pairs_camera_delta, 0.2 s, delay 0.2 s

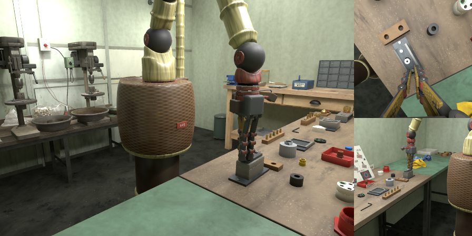R 201 105 705, 1 97 23, 30 21 -93, 9. Base. Camera 1174, -1 -97 -23

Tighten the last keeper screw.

position x=+1 y=-2 z=+6 rotation rx=+0.5 ry=+48.2 rz=+11.5 grip=-3 | base forward=+0 left=+0 turn_left=+0.0
